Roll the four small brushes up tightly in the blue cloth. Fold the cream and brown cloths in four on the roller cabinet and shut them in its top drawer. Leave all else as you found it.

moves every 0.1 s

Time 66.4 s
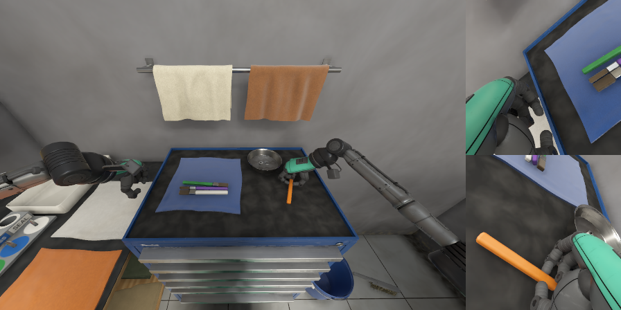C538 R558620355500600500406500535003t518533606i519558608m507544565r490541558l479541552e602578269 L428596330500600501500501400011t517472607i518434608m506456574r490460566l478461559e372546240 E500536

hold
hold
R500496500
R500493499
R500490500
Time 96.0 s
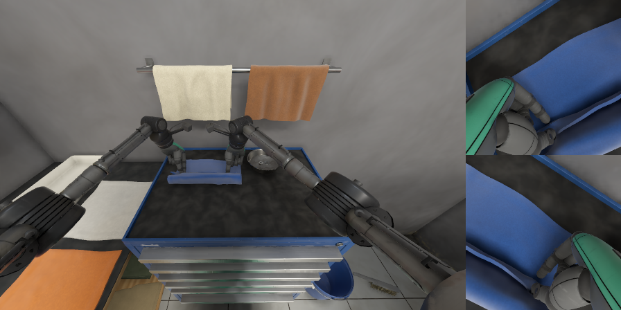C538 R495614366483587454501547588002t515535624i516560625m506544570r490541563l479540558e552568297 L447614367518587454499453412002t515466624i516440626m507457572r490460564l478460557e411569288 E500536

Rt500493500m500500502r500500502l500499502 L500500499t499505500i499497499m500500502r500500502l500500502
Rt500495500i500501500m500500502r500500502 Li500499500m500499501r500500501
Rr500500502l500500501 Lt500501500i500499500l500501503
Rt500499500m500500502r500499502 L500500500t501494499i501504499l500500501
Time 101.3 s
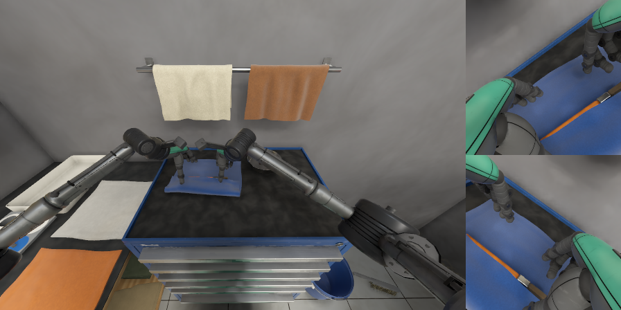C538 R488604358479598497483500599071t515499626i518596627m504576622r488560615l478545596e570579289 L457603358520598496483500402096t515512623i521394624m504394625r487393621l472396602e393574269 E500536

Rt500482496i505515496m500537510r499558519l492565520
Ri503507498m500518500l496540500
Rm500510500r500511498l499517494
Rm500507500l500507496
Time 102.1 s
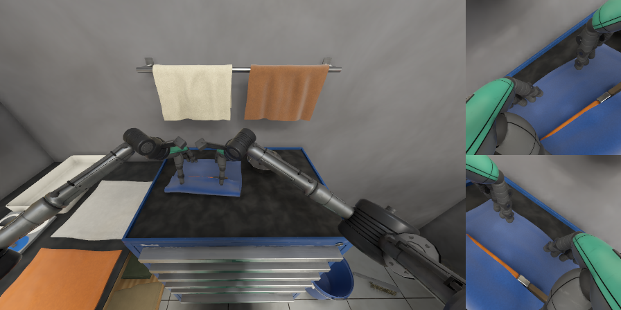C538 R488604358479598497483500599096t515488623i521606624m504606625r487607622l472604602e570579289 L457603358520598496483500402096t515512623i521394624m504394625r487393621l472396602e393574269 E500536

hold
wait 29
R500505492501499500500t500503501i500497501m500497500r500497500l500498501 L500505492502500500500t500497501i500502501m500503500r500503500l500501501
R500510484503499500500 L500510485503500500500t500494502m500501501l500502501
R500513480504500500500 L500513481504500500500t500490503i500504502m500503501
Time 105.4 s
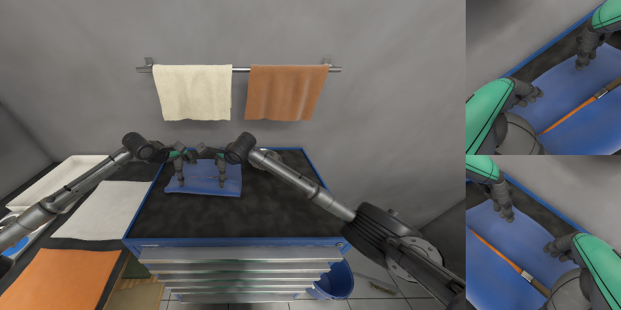C538 R488606355479598498483498598096t515490623i521604625m504604625r488604622l472603603e572581287 L457606355520598498483502402096t515510624i521396625m504396625r487396621l472397603e392574266 E500536

R499511482503500500500 L499511484504500500500t500498500i500502500m500501500
R500511488 L500511489t500503499i500501500
R500511493 L500510494i500498499
R500510497 L500511498i500496499
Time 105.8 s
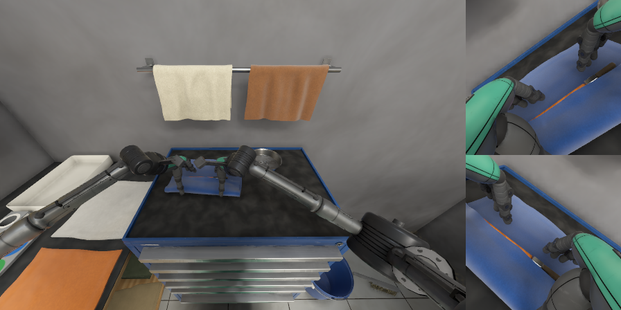C538 R488610351480598501483495598096t515490624i521603625m504603625r488604622l472602603e574584284 L457610351520598502483505402095t515509624i521401626m504397625r487396621l472398603e389575261 E500536

R500510499 L500510499t500501500
R500509499 L500509499
R500509499 L500508499
R500506499 L500506499
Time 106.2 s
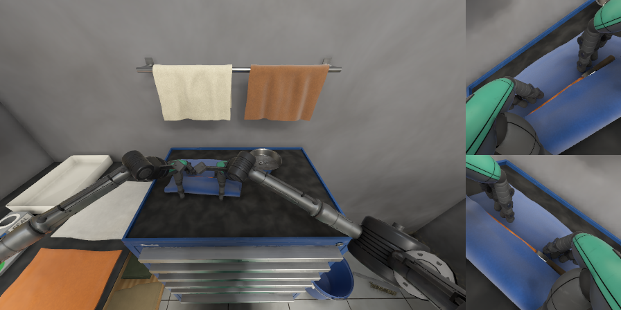C538 R488614350480598501483495598096t515490624i521603625m504603625r488604622l472602603e574585282 L456614351520598502483505402096t515510624i521397625m504397625r487396621l472398603e389576260 E500536

hold
R500500500501500500500
hold
hold
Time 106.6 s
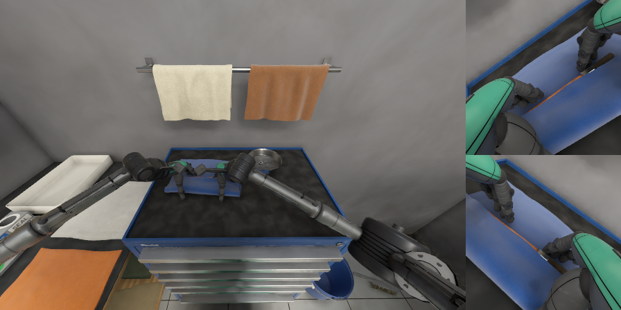C538 R488615350480598502483495598096t515490624i521603625m504603625r488604622l472602603e575586282 L456615351520598501483505402096t515510624i521397625m504397625r487396621l472398603e389576260 E500536

hold
R500499499t500508501i500494500m500494500r500495500l500498501 L500499499t500495501i500504500m500505500r500506500l500502501
R500499498t500514501i500488500m500489500r500489500l500494503 Lt500489501i500510500m500511500r500512500l500506503
R500499497t500513500i500488500m500488500r500488500l500494503 L500500498t500488500i500512500m500512500r500512500
R500500497t500510500i500489500m500488500r500488500 L500500497t500490500i500511500m500512500r500512500
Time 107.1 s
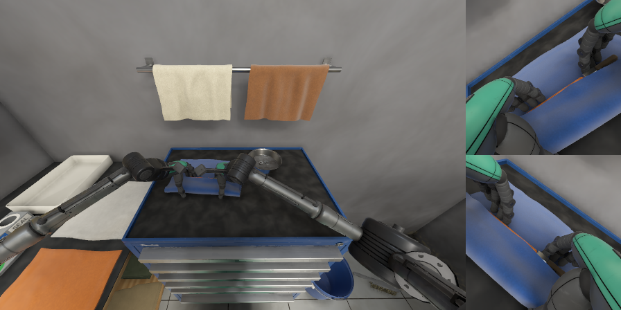C538 R488615349480598502483495598075t515503625i521592625m504594625r488594622l472598606e575586282 L456614350520598501483505402078t515500625i521407625m504406625r487407621l472402606e389576259 E500536

R500500497t500503500i500498500m500498500l501494503 L500499497t500492499i500505500m500505500r500505500l501506503
Rt500510500i500493500m500495500r500492500l501490503 L500499497t500495500i500504500m500505500r500505500l501509503
R500499498t501515500i500491500m500495500r500494500l500488503 Lt500498500i500501500m500501500r500505500l500511503
R500499497t501515499l500492501 L500500498t500493500i500504500m500503500r500506500l500509501
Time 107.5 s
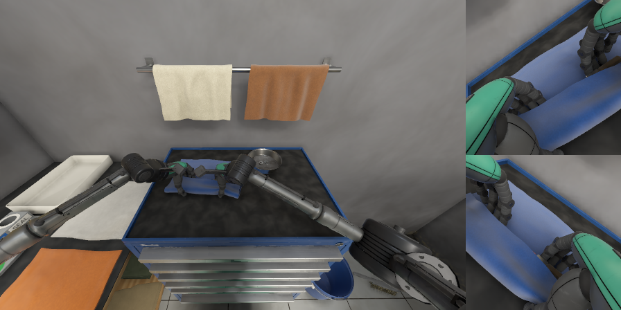C538 R488615349480598502483495598058t515512625i521584626m504587625r488584622l473587609e575586281 L456614349520598502483505402064t515493624i521413626m504413625r487414621l473412609e388576259 E500536

R500500497499500500500i500492500m500495500r500495500l500494500 L500500497t500488500i500507500m500504500
R500500497t500506499i500493500m500496500r500495500l500495500 Lt501486499i500507499m500505499r500503500
R500499497t500503500r500495500 L500499497t500491499i500506499m500505499r500504500l500503500
R500499497t500502500i500494500l500497500 Li500505500m500505500r500507500l500506500
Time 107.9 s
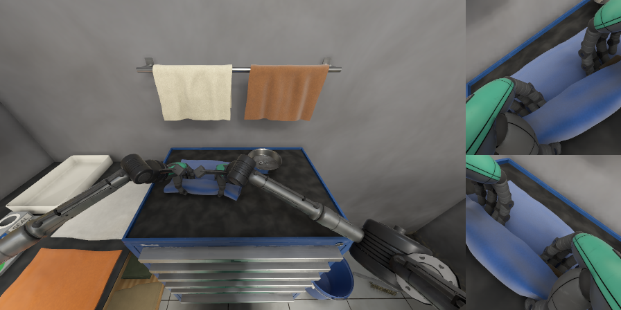C538 R488615347480598501483495598050t516516624i521582626m504582625r488578622l472580609e575586281 L456614348520598501483505402048t516481624i521419625m504418625r487419621l473417609e388576258 E500536

Rt499501500i500495500m500498500r500497500l500497500 Lt500499500m500505500r500507500l500507500
R500500499i500497500m500497500r500496500l500496500 Lt500511501i500494501m500496501r500493500l500495500
Ri500498500r500496500 Lt500512500i500492500m500493500r500490500l500490500
Rm500498500r500497500l500497500 Lt500510500
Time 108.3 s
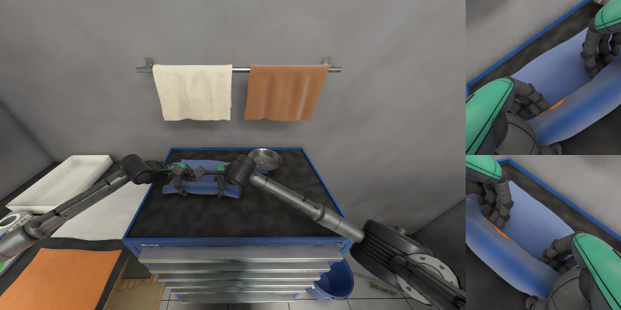C538 R488615347480598501483495598045t515517624i521577626m504579625r488574622l472576609e575586281 L456614348520598502483505402055t515487624i521417626m504417625r487418622l472416609e388576258 E500536

Ri500499500m500498500r500497500 Lm500497500
Rl500498500
hold
Rt500501500i500499500m500499500
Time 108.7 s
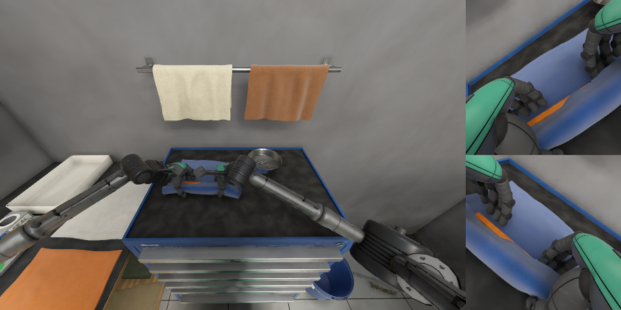C538 R488615347480598501483495598044t515517624i521576626m504577625r488571622l472573609e575586281 L456614348520598502483505402062t515492624i521415625m504414625r487415621l472412609e388576258 E500536

Rr500499500l500499500
L500495500
Ri500499500m500499500 L500489499
Rr500499500l500499500 L500485499
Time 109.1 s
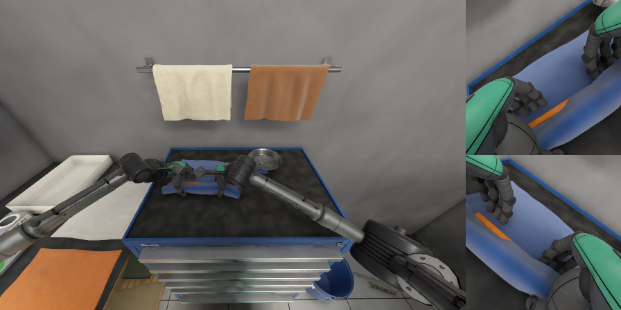C538 R488615347480598501483495598043t515518624i521575626m504577625r488571622l472573609e575586281 L456612348520598502483505402062t515492624i521415625m504414625r487415621l472412609e388575258 E500536

Rm500499500 L500485498
Rt500501500m500499500 L500487494
Ri500499500r500499500 L500490490
Rm500499500 L500494488
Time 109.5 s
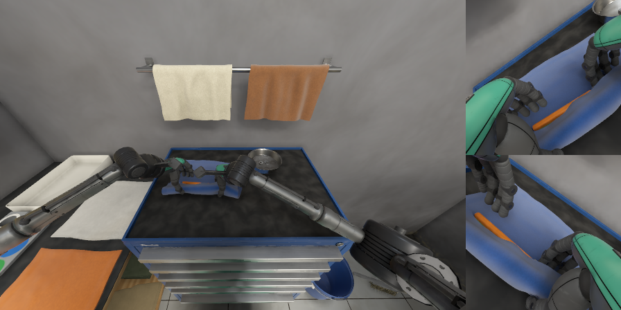C538 R488615347480598501483495598042t515518624i521575626m504576625r488570622l472572609e575586281 L456607346520598502483505402062t515492624i521415625m504414625r487415621l472412609e386573258 E500536

Rl500499500 L500497488
Rt500501500m500499500r500499500 L500501490
L500505493
Ri500499500 L500507496
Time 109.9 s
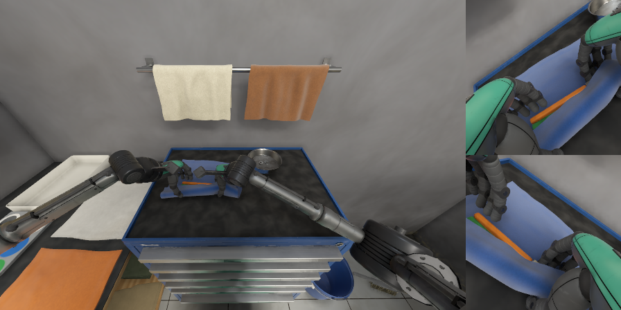C538 R488615347480598501483495598041t515519624i521574626m504576625r488569622l472571609e575586281 L456607342520598502483505402062t515492624i521415625m504414625r487415621l472412609e384572255 E500536

Rt500501500m500499500 L500508497
L500506498
Rr500499500 L500503499
Rt500501500m500499500l500499500
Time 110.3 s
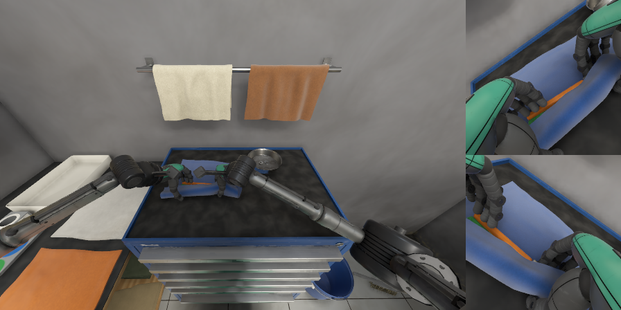C538 R488615347480598501483495598040t515519624i521574626m504575625r488569622l472571609e575586281 L456610341520598502483505402062t515492624i521415625m504414625r487415621l472412609e384573254 E500536

Ri500499500
hold
Rt500501500m500499500r500499500
Rt500502500
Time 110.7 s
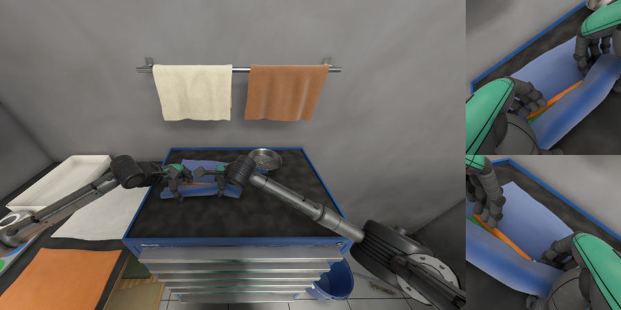C538 R488615347480598501483495598040t515519625i521573626m504575626r488569622l472570609e575586281 L456610341520598501483505402062t515492624i521415625m504414625r487415621l472412609e384573254 E500536

hold
Ri500499500m500499500l501499500
Rr500499500
Rm500498500 L500500500
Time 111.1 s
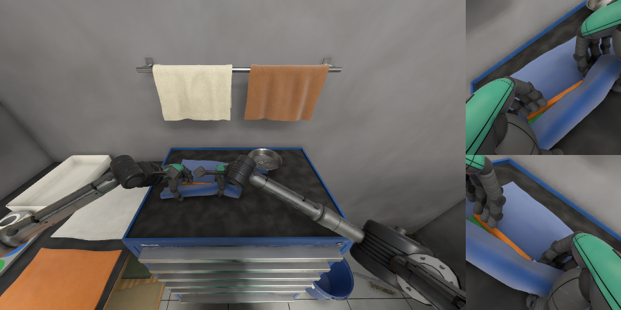C538 R488615347480598501483495598038t516520625i521573626m504574626r488568622l473570609e575586281 L456610341520598502483505402062t515492624i521415625m504414625r487415621l472412609e384573254 E500536

Ri500499500l500499500 L500501500
Rr500499500
Rt499502500i500498500 L501501500
hold
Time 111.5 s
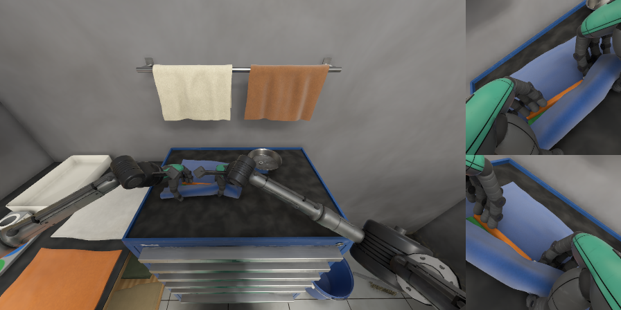C538 R488615347480598501483495598037t515520625i521572626m504573626r488567622l472569609e575586281 L457610341520598502483505402062t515492624i521415625m504414625r487415621l472412609e384573254 E500536

Rr500499500l500499500 L500501500
Rt500502500m500498500r500498500
L500501499
Ri500498500l500499500
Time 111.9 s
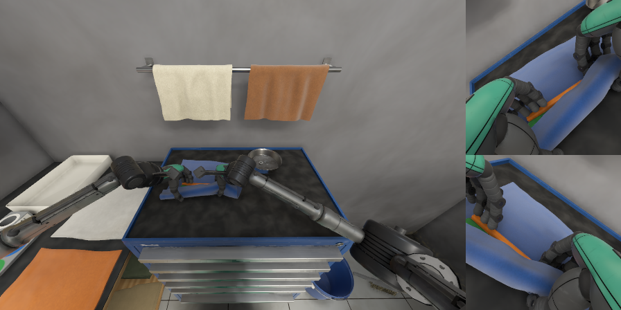C538 R488615347480598501483495598036t515521625i521572626m504572626r488566622l472568610e575586281 L457611341520598502483505402062t515492624i521415625m504414625r487415621l472412609e384573254 E500536

Rt500503499
Ri500498499
Ri500498499m500499499r500499499l500499500
hold
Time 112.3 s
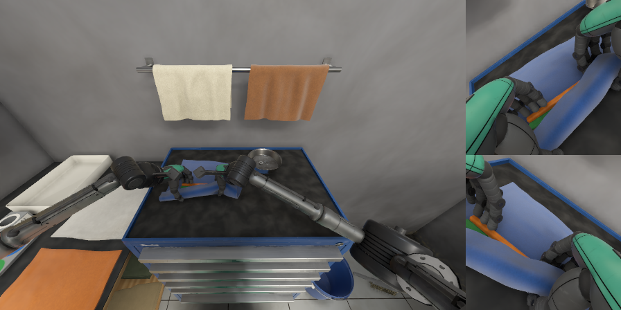C538 R488615347480598501483495598034t515522624i521571625m504572626r488566622l472567610e575586281 L457611341520598502483505402062t515492624i521415625m504414625r487415621l472412609e384573254 E500536

hold
hold
hold
hold
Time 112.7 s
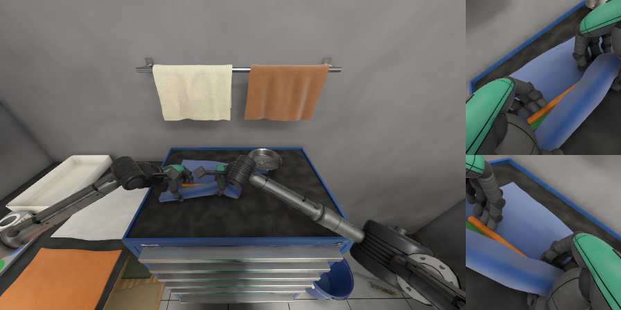C538 R488615347480598501483495598034t515522624i521571625m504571625r488565621l472567610e575586281 L457611341520598502483505402062t515492624i521415625m504414625r487415621l472412609e384573254 E500536

hold
L500497499t500494500i500505500m500505500r500505500l500505500
L500493498
L499490496i500505500m500505500r500505500l500504500
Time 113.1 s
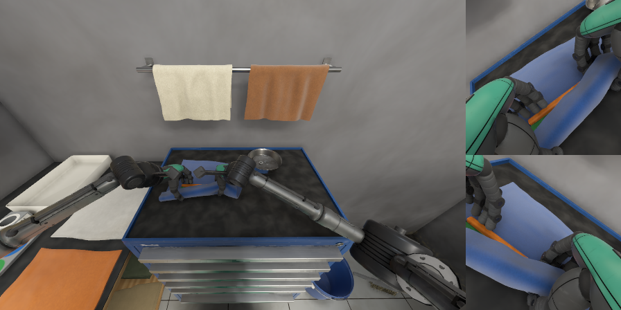C538 R488615347480598501483495598034t515522624i521571625m504571625r488565621l472567610e575586281 L457610341520598502483505402055t515488624i521418625m504418625r487418622l472417609e384572254 E500536

L499491493t500496500i500501500m500501500r500505500l500504500
L500494490t500492500i500504500m500502500r500505500l500505500
L501498487500501499500t500499500i500501500m500501500r500503500l500503500
L500501488t500502500r500498500l500498500
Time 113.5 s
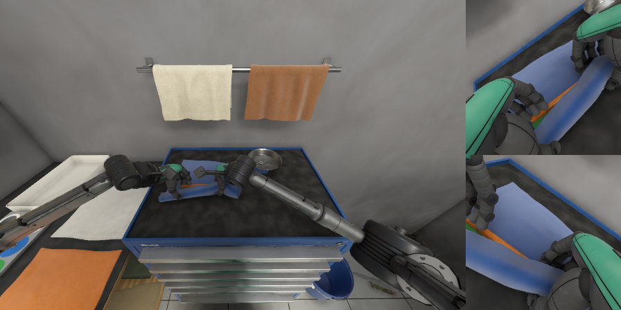C538 R488615347480598501483495598034t515522624i521571625m504571625r488565621l472567610e575586281 L456607337521598502482505402046t516482624i521422625m504420625r487423622l472421609e382570252 E500536

L500504491
L500507495
L501509496
L501508497
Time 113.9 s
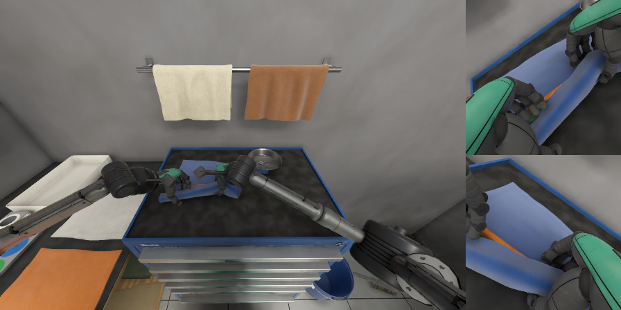C538 R488615347480598501483495598034t515522624i521571625m504571625r488565621l472567610e575586281 L457610334521598502482506402050t515486624i521421625m504420625r487421622l472418609e381570250 E500536

L501505498
L500503499
L500500500
hold
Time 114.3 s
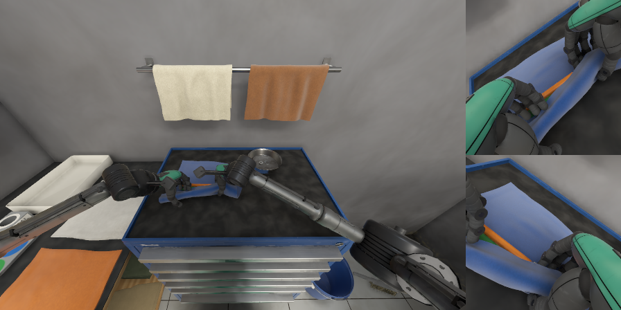C538 R488615347480598501483495598034t515522624i521571625m504571625r488565621l472567610e575586281 L457610334521598502482506402050t515486624i521421625m504420625r487421622l472418609e381570249 E500536

L500501500m500501500
hold
hold
L500500499
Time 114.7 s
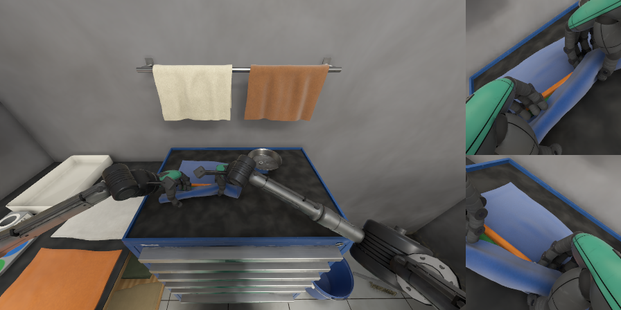C538 R488615347480598501483495598034t515522624i521571625m504571625r488565621l472567610e575586281 L457611334521598502482506402050t515486624i521421625m504420625r487421622l472418609e381570249 E500536

Li501500500m499502500
hold
hold
hold
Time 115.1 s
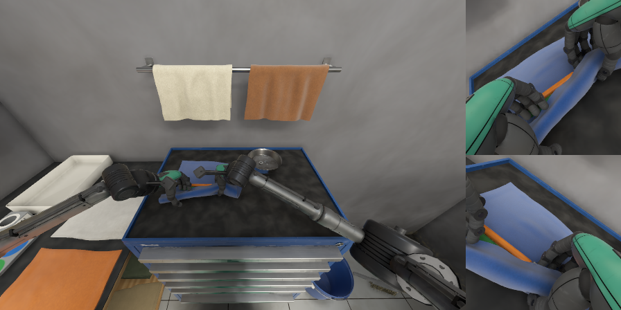C538 R488615347480598501483495598033t515522624i521571625m504571625r488565621l472567610e575586281 L457610334521598502482506402050t515486624i522421625m503421625r487421622l472418609e381570249 E500536

hold
Li499500500m501501500
hold
hold
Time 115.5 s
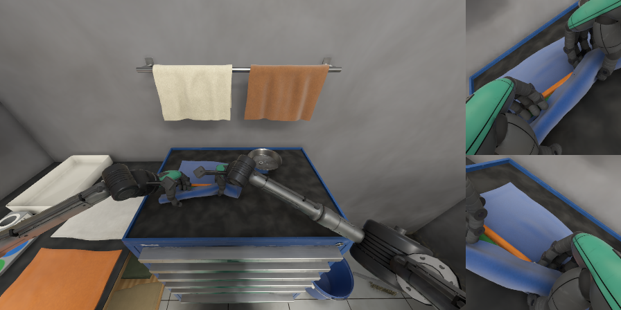C538 R488615347480598501483495598033t515522624i521571625m504571625r488565621l472567610e575586281 L456610334521598502482506402050t515486624i521421625m504421625r487421622l472418609e381570249 E500536

hold
hold
hold
hold
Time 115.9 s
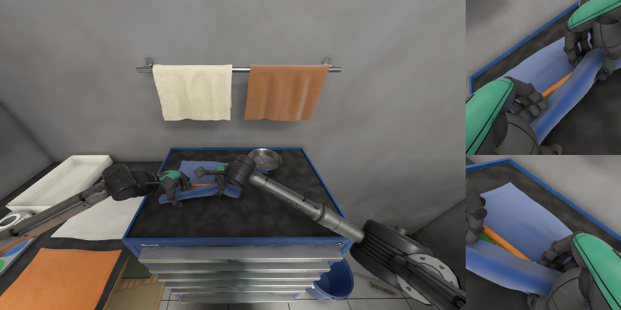C538 R488615347480598501483495598033t515522624i521571625m504571625r488565621l472567610e575586281 L456610334521598502482506402050t515486624i521421625m504421625r487421622l472418609e381570249 E500536

Li500500501m500500501
hold
hold
Lm500501500
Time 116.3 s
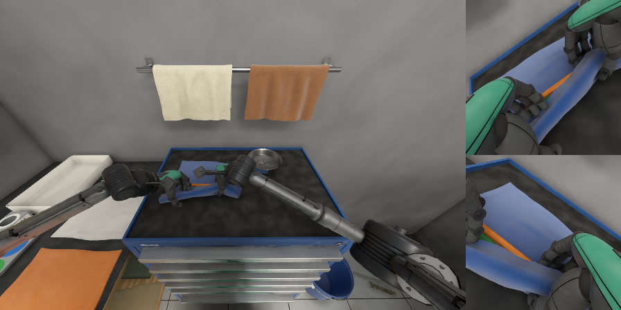C538 R488615347480598501483495598033t516522624i521571625m504571625r488565621l472567610e575586281 L456610334521598502482506402050t515486624i521420626m504420626r487421622l472418609e381570249 E500536

hold
hold
L500501500i500500499
Lm500501499
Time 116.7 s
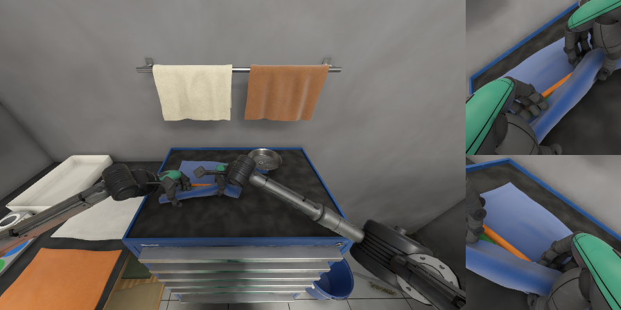C538 R488615347480598501483495598033t516522624i521571625m504571625r488565621l472567610e575586281 L456611334521598502482506402050t515486624i521421626m504421626r487421622l472418609e381570249 E500536

hold
hold
hold
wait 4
Li501501500
